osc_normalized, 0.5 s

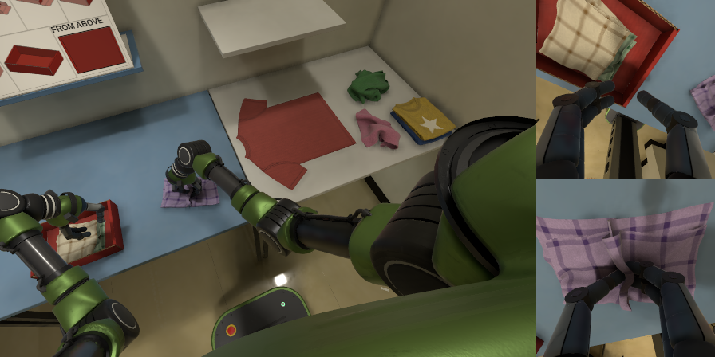R 598 57 14, 0 0 -100, -28 -96 0, 0, tips 0 -8 142, 12 8 144, -12 8 144. L 546 343 116, -1 0 -100, 40 -92 0, 31, tips 0 25 146, 12 -23 146, -12 -23 146. Base. Camera 94 -26 842, 46 -21 -86, -41 -91 0

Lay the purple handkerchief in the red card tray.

[0.000, 0.003, 0.095, 0.000, 0.000, 0.000, 1.00, 0.000, 0.000, 0.000, 0.000, 0.000, 0.000, 0.000, 0.000, 0.000, 0.000, 0.000, 0.000, 0.000, 0.000, 0.000, 0.51, 0.000, 0.000, 0.000, 0.000, 0.000, 0.000, 0.000, 0.000, 0.000, 0.000, 0.000, 0.000]
